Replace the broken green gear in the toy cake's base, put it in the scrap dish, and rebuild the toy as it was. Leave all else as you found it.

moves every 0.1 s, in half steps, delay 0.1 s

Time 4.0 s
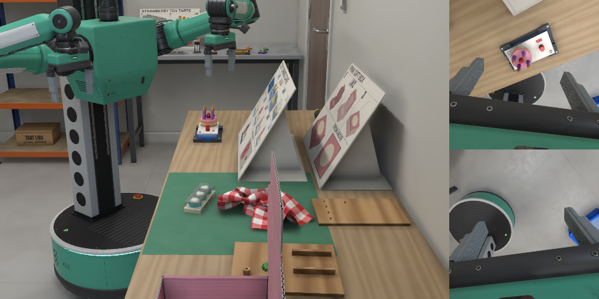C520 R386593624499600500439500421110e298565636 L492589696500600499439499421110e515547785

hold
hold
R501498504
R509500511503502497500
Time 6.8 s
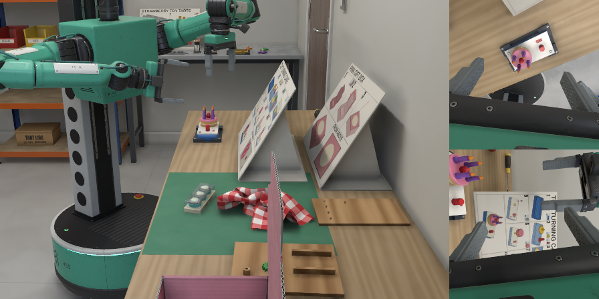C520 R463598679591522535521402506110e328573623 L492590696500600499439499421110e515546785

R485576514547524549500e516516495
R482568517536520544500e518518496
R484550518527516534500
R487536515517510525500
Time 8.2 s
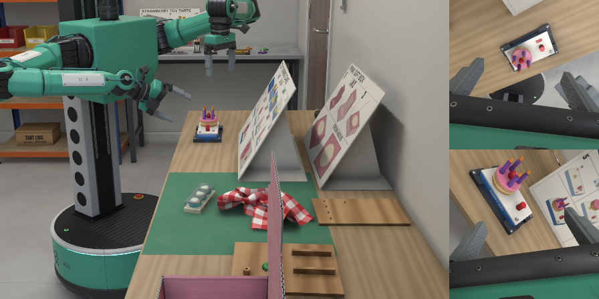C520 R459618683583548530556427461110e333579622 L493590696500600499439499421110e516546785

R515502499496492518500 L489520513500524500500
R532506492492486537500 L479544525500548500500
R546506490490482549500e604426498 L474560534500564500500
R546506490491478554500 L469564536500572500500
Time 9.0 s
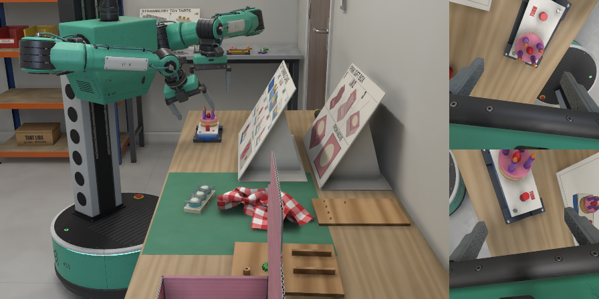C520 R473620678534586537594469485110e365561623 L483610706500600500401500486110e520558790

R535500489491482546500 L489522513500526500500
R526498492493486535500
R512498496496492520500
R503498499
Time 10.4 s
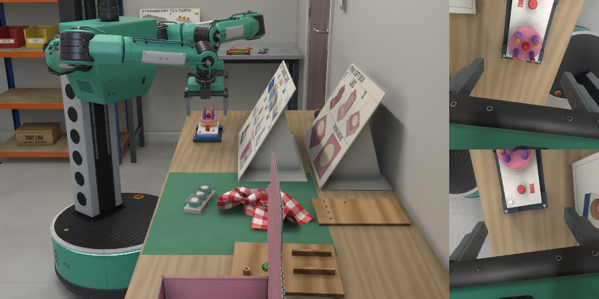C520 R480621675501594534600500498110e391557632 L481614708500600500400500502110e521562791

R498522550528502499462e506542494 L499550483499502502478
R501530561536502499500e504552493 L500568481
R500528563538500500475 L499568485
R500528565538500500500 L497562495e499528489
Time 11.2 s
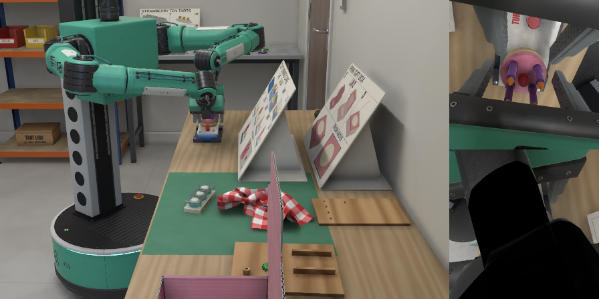C520 R481634696502572570600500497048e392577630 L481635704500600500400500503074e522573787

R499530504 L497502501500500500460
R499516502 L497500501500500500490
L497500501500500500490
L497500501500500500490
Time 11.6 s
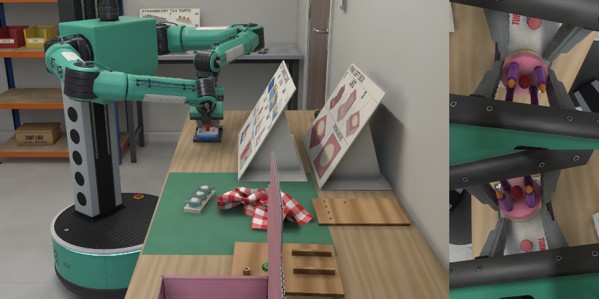C520 R481637696502570571600500497048e392582630 L481636704500600500400500503059e521573787

hold
hold
hold
L499492502
L499484502
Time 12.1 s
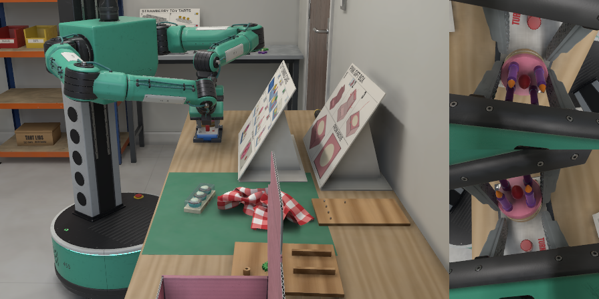C520 R481637696502570571600500497048e392582630 L481636704501600500400501503059e521573787

L497476501
L497476501
L499476502
L502474501
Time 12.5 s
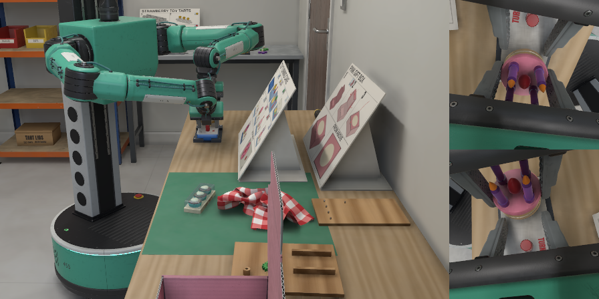C520 R481637696502570571600500497048e392582630 L481632704500600500400500503059e521572787

L500476500
L500480500
L499488502
hold
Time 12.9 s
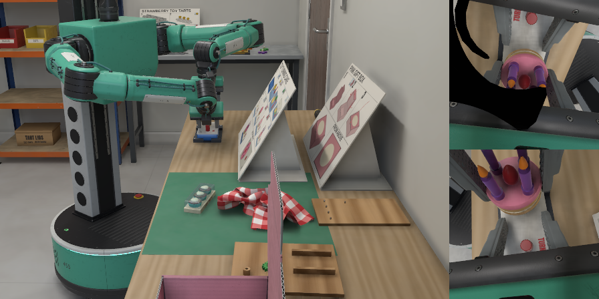C520 R481637696502570571600500497048e392582630 L481627704500600500400500503059e521569787

hold
L502498501
R499510502 L505498504
R499484502e504484501 L523500518
R499450502497502501503e499466497 L547500537
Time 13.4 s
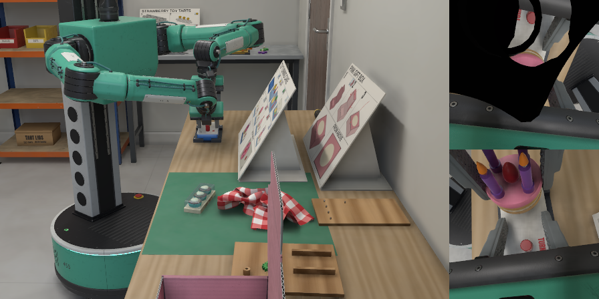C520 R481637696502570571600500497048e392582630 L481627704500600500400500503059e521569788

R499412502497508503500e496444499 L566500555
R497394503494520511500 L577500566
R494394504492540523500 L581502567e515508583
R495404503492558531505 L577512561502500501500e510506573
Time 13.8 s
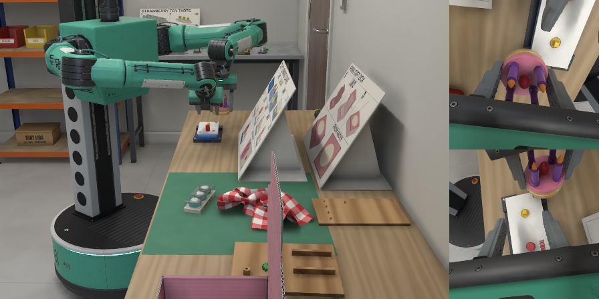C520 R481622696505572569599504490051e391572629 L495628714500600499400500503059e525570802

R494418500490568537500 L556544546e507520555
R494430500489570539503 L531572527e504534527
R494438498489570541500 L511568510
R492442499491572539500e488408530 L503548503
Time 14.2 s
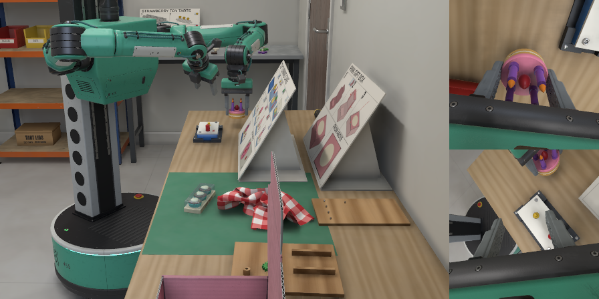C520 R480604696516579559580525445059e385551631 L507636724500600500400500503059e527574814

R491440501503570537500e482416528 L498522499
R492438506515570532500e477444518 L497506501498500499525
R494438506524570529500e473482499
R494436506529570528500e470500490 L498498499
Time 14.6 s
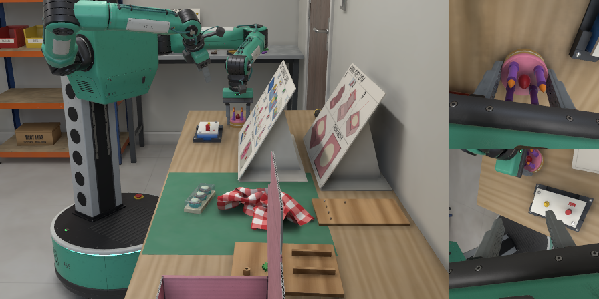C520 R479591697522583551533543416059e380534636 L508643724500600500400500503061e527577814

R494436506530570529500e469498492
R494438504529570526500e471498492
R496444505526562523500
R494456504521550520500e479488501
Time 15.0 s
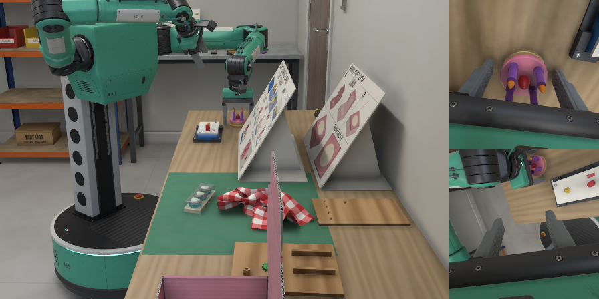C520 R478577698533577554478562425059e373533635 L508643724500600500400500503084e527577815

R497474503513530511500
hold
R500498500
hold
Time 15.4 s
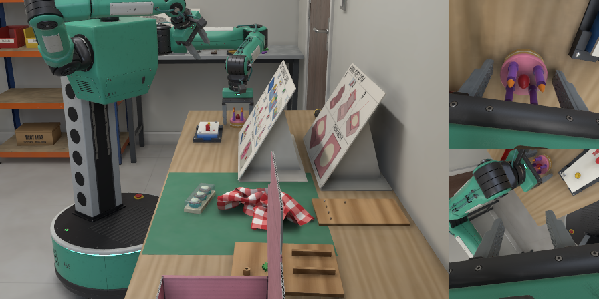C520 R477572698539575554456566440059e369531635 L508643724500600500400500503084e527577815

L499492502
L499466502
L499436502
L499410502500498500500
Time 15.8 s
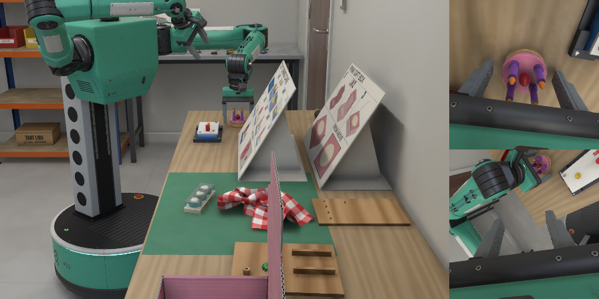C520 R478572698539575554456566439059e369531635 L508640724500600500400500503084e527576815

L506398502500490500497
R497498501 L527406507502468501500
L549428512502444501500e496466511
L563458514500428500500e497474516
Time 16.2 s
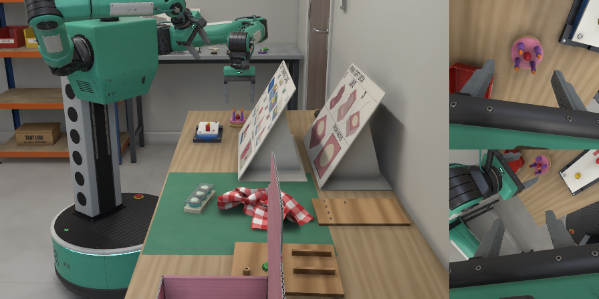C520 R477571698539575554456567439059e369531635 L510621725500600500400500492081e526568817

L568480516501422498495
L570494517501420498500
L568498516501420498497
L568500516501420498500
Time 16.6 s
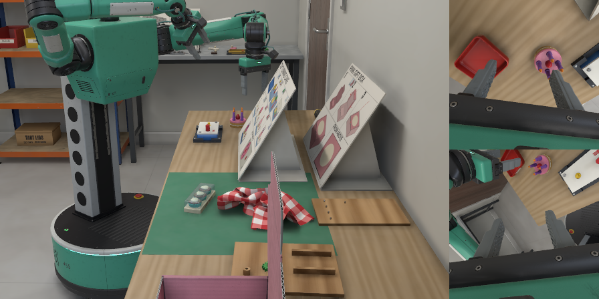C520 R477571698539575554456567439059e369531635 L527615728500600500425500434073e526565822

L566498516501422498500e499496510
L566498518501422498500e499492504
L568498516499420497497e500498500
L566500516498420499500e501502498
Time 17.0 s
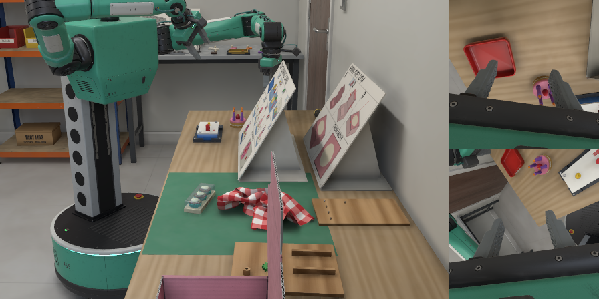C520 R477572698539575554456566439059e369531635 L540615731500600500468500405073e526564823

L566498516500420500500
L566498516501422498500
L566500516501422498500
L566498516501422498500e501500485
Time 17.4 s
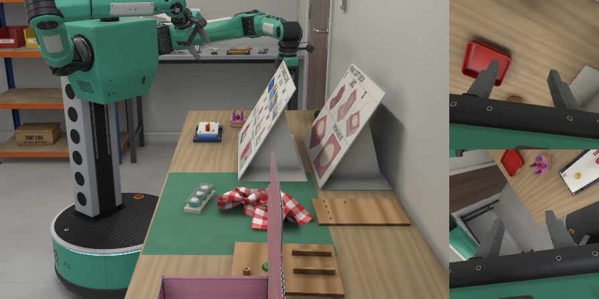C520 R478571698539575554456566439059e369531635 L555615735499600500527500404070e526564823

L566498516501420498500e501498479
L566498516501420498500e499498477
L566500516501422498500e501504471
L568502516501422498500e500504468
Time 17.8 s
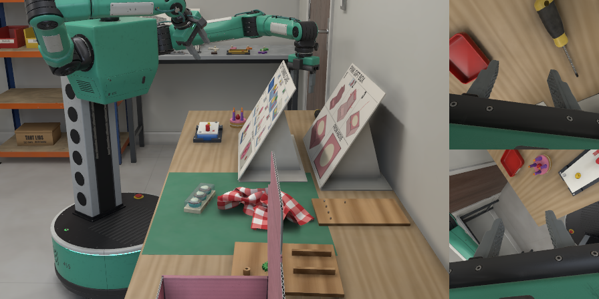C520 R477572698539575554456566439059e369531635 L570615738499600500576501435070e526564820

L565514515501424498500
L553542513501436498500
L539568509499450497500
L521574507501472498500
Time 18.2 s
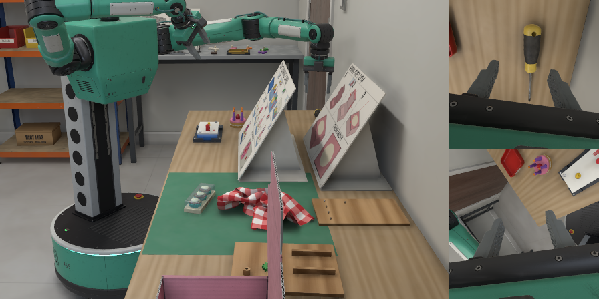C520 R477572698539575554456566439059e369530635 L584620741499600500599501485070e526566814

L505560504501492498500
L497532501
hold
hold
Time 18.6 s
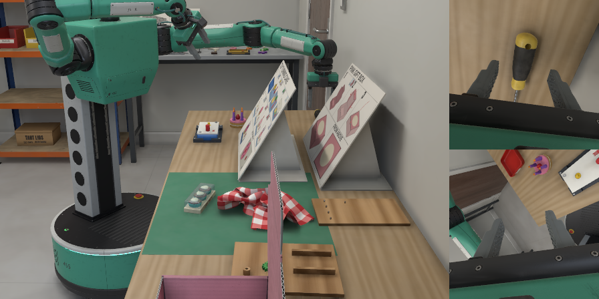C520 R478572698539575554456566439059e369530635 L587633742499600500600501497070e527573813

hold
L498498499
L496514499500500500492
L495542496e497516491
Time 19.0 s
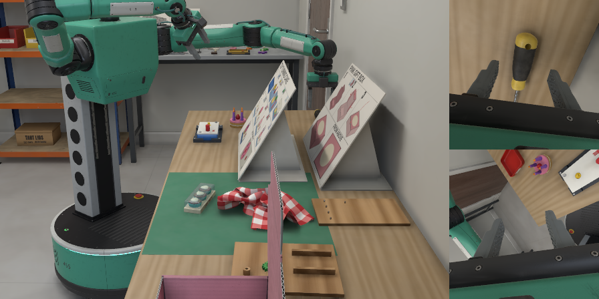C520 R478571698539575554456566439059e369530635 L587633742500600500600500497069e527573813

L497556497500502500500
L498550499
L496528501
L496510501
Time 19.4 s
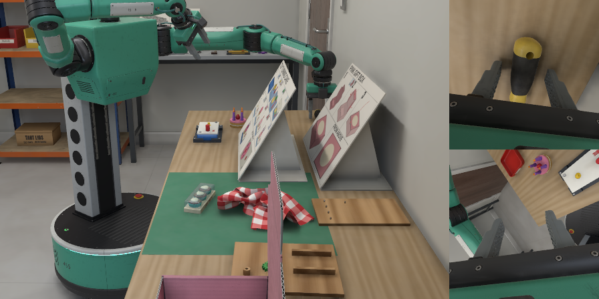C520 R478572698539575554456566439059e369531635 L587644741499600500600501496062e527577812

L497500501
hold
L497498501498500499460
L497498501498500499460
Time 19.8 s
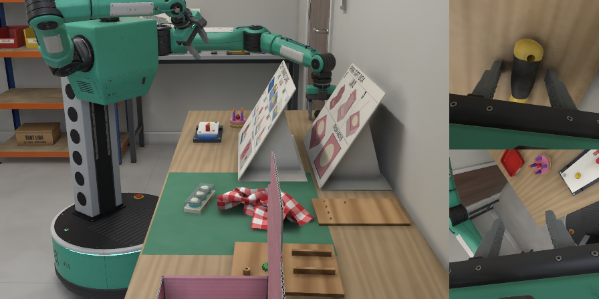C520 R478571698539575554456566439059e369531635 L587645741500600500600500496062e527578812

L497496501500500500460
hold
hold
hold
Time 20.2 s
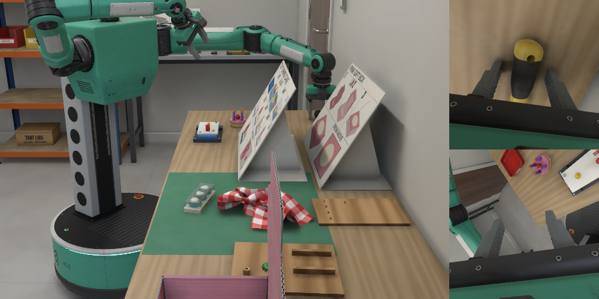C520 R478572698539575554456566439059e369531635 L586644741500600500600500496059e527578812

L498498499501500498460
L498498499501500498490
L498484499500500500490
L497460501500500500490
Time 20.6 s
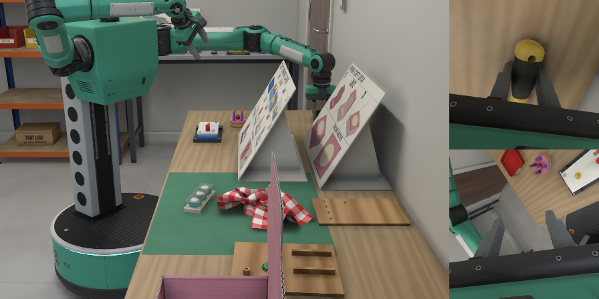C520 R478571698539575554456566439059e369531635 L587644741500600500600500496033e527578812

L497444501
L497446501
L497460501
hold
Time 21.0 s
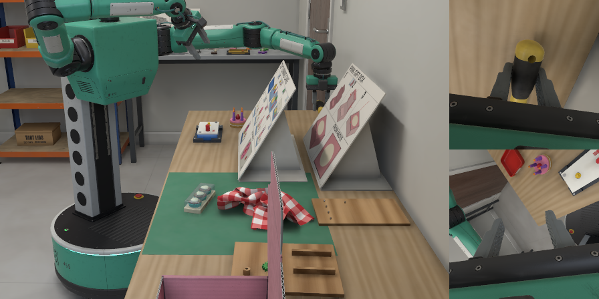C520 R477571698539575554456566439059e369531635 L586634741500600500600500496033e527574813

hold
hold
L498496499
L498490499
R499502504 L498464499e499484489
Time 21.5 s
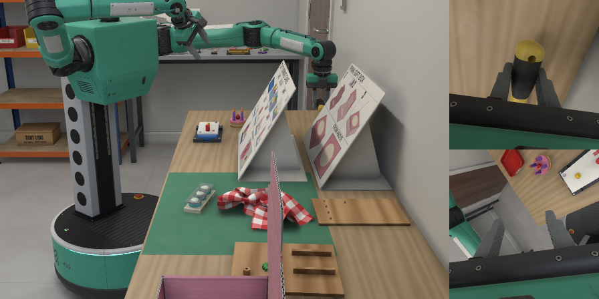C520 R478572698539575554456566439059e369531635 L586633741500600500600500496033e527573813

R500508506 L494432500500504500500e495466496
R501510509 L476414496502524494500e496454505
R501510509 L459414491506548489500
R502508507 L444434486508564488500
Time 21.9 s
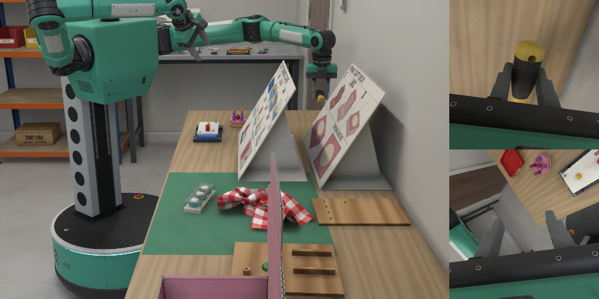C520 R478573699539575554456566439059e370531635 L585622741502600501599498489033e526566814

R502510507 L434458482511574487500
R504510508 L430474481511580485500
R504508508 L430480481511580485500e496480518
R501508509 L430480481511578485500e497482516
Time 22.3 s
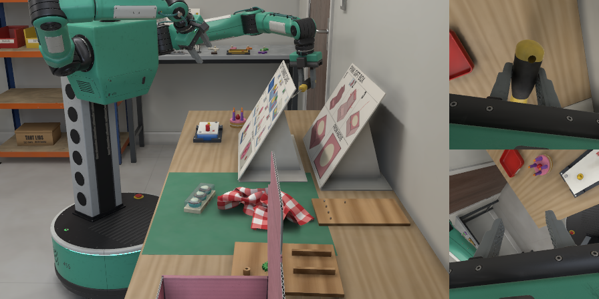C520 R479575701539575554456567439059e372531635 L572612737515599504579491439033e525560820

R502508507498502499500 L431480479511578485500e496482513
R501504504 L431482479511580487500
L430482477511580487500
L430482477509578484500
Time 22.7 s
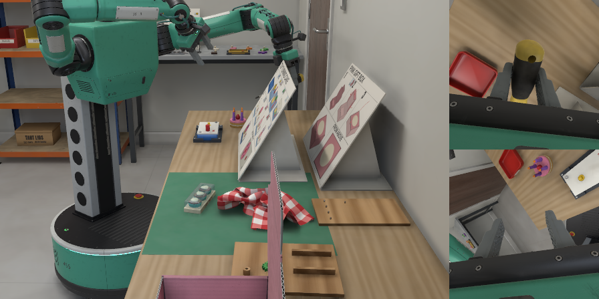C520 R480577702540575553456566439059e373531636 L557608733528596500529491405033e524556824

L430482477509578484500e497488509
L432482477504576487500e497490516
L432482476499572489500e498498520
R497500501 L432484476492570493500e499510529
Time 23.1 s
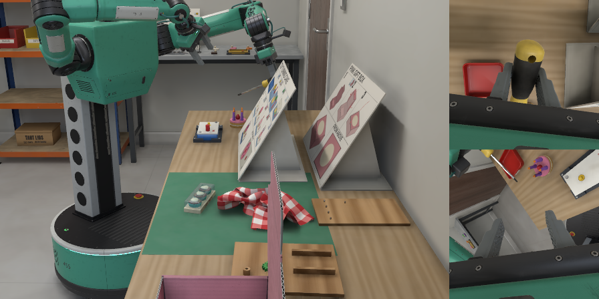C520 R480577702540575553456566439059e373531636 L542605728536592486472497404033e524554828

L435484474485568495500e499516534
L432484476482568496500
L432484477484566497500
L432482477484566497500
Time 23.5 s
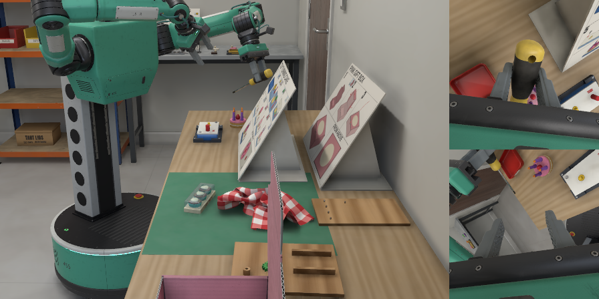C520 R480577702540575553456566439059e373531636 L528602722528588461428493431033e523557835

L432484477484566497500
L429484479484568497500e501520515
L429482479485568495500
L428482481483566494500
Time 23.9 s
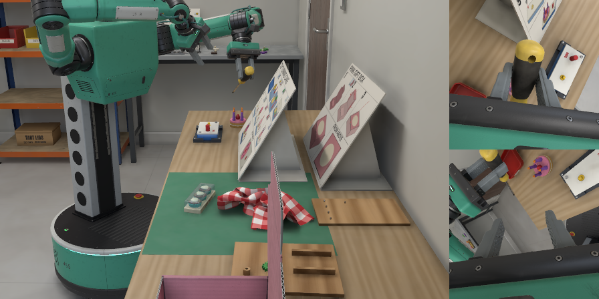C520 R480577702540575553456566439059e373531636 L514598717506582443404490476033e524561840

L428484482484568497500
L427482484484568497500
L429482485485566495500
L435484487485560495500e508524469
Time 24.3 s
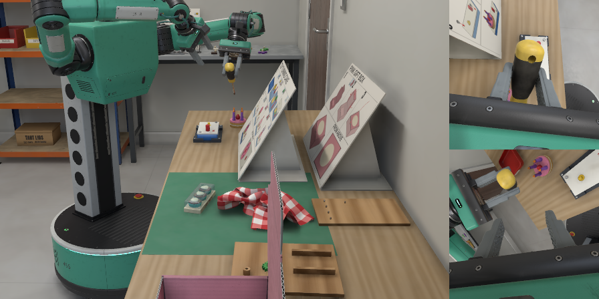C520 R480577702540575553456566439059e373531636 L497594713475574438405494532033e525569836

L446488491487550496500e506518468
L466492495492530497500
L487496500498512499500
L499498502500502500500
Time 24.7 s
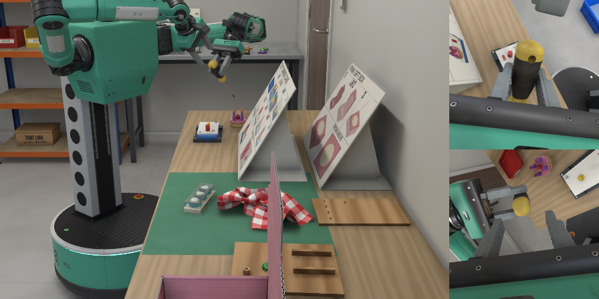C520 R480577702540575553456566439059e373531636 L488593711459571442419500558033e526571832

L499498502
R501502503500500500495
R510516514
R522532528
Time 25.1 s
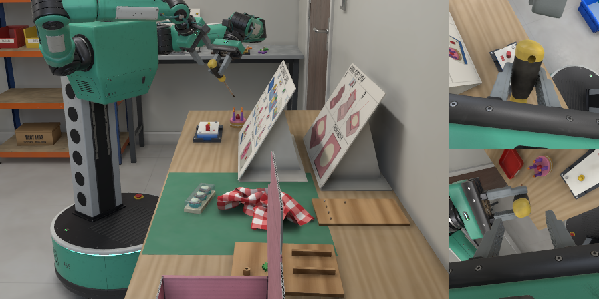C520 R481578702540575553456566439054e375531636 L487593711458570443419500559033e526571832

R528544537
R527548539e548506514
R525548538e547504516
R522546535500500500497
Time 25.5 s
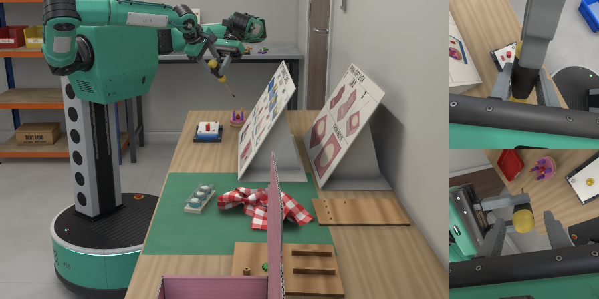C520 R486586709540575553456566439054e382532638 L488593711458570443419500559033e526571832

R517536527
R511524518
R503510509
hold
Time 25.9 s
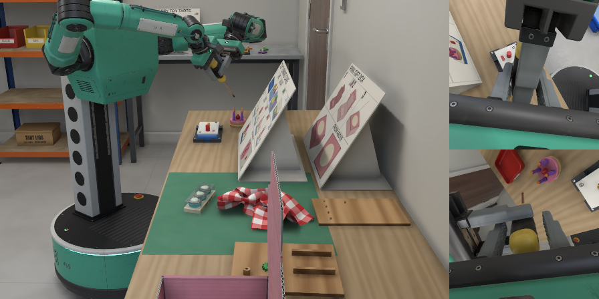C520 R490595715539575553456566439051e390533641 L488593711458570443419500559033e526571832

hold
R498498499500500500460
R498500499500500500460
R497500501500500500460
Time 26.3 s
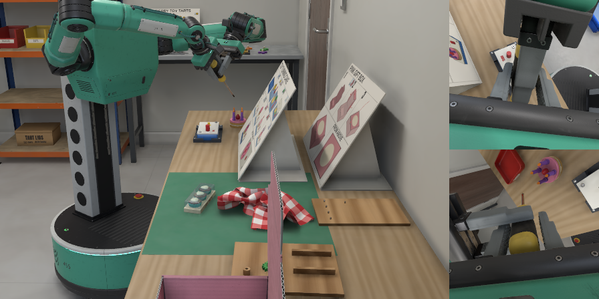C520 R491595715539575553456566439029e390533641 L488593711458570443419500559033e526571832

hold
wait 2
L498498499500500500530
hold
hold
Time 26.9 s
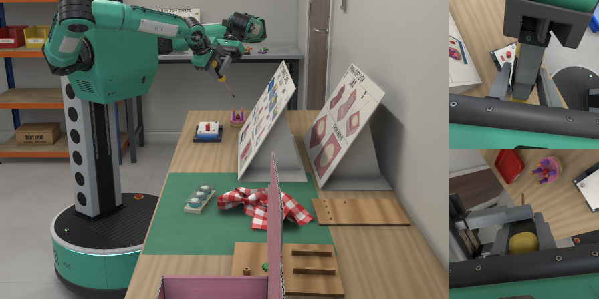C520 R490595715539575553456566439029e390533641 L488593711458570443419500559047e526571832

hold
L503488509
L517468527
L520462549503494499500
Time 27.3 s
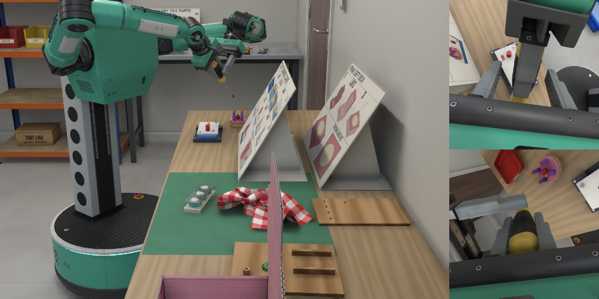C520 R491595715539575553456566439029e390533641 L488591712458570443419500559063e526571833

L512474571505486497500
L498502583509478497500
L484530585512472496500e474492584
R497496497492500504500 L477558575515468494507e475496570
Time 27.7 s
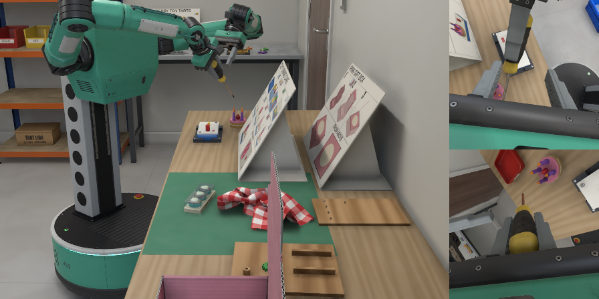C520 R491595715539575553456566439029e390533641 L491589728467574441412499548063e523569847

R496494494481500513500 L475576557516466495500e482504547
R493492496472500520500 L479588537515466494504e492510525
R493492496469502523500 L484596516514468496500e504514495
R492492493467502523500 L486600498514470496507e515516467
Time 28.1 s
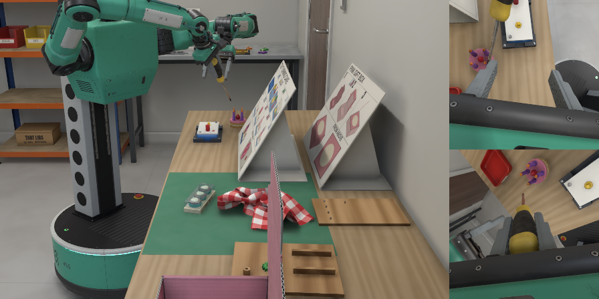C520 R490594714530586541449551431029e393527647 L486606738484581443403498525074e519570859

R492490491467500523500 L490600486512474496500
R492490491469500523500e534460564 L491588482510478495504
R492488493470500522500e534466564 L494568487508482496500
R490494492470500522500e534474562 L494542492505488497500
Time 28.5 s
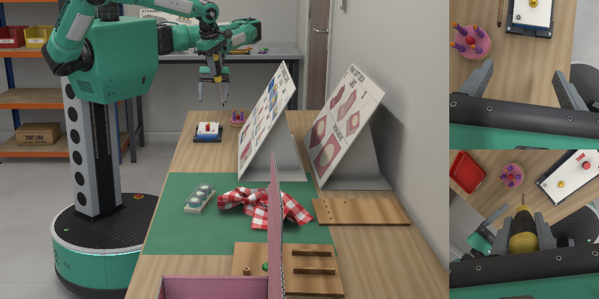C520 R489592713512598516442520421029e401514664 L485628735497586449400500505085e523575848

R490504492470500522500e539482561
R493518496478500516500 L496500499500498500500
R494534498489500509500 L498498499
R497534497
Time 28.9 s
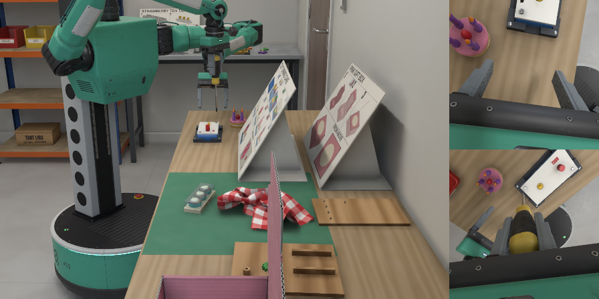C520 R488595712500600500441500420029e407512673 L484631735499586450400500502085e523576846

hold
hold
hold
hold
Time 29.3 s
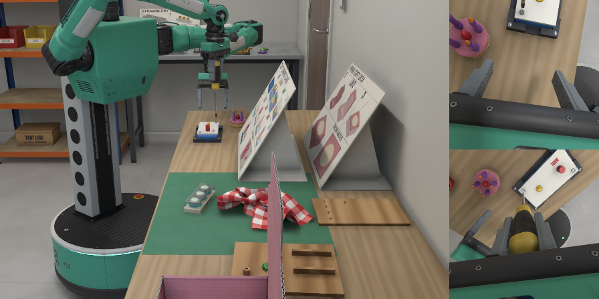C520 R488599711500600500441500420029e409513673 L485631735499586450400500502085e524576846

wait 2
R496498499 L496498499
hold
R496498499 L496498499
R496498499
hold
R496498499500506500500
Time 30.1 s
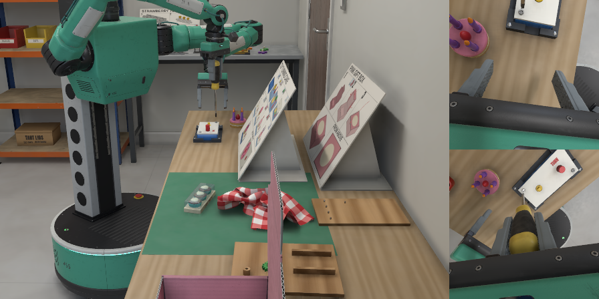C520 R487599711500600500441500419029e409513672 L484631735499586450400500502085e524576846

R496500499498544499500e503504499
R496504501499586497500e503504497
R496506501501606498500e503502499
R496504499501610498500e503504499
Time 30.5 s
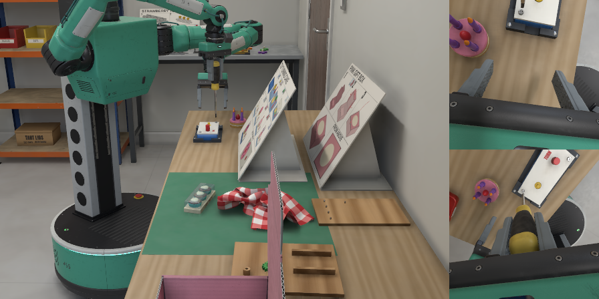C520 R487600711500600500418500442029e409513672 L484631735499586450400500502085e524576846

R496504501500610500500e503508497
R496504501500610500500
R496506501499608497500
R497504503499602497500
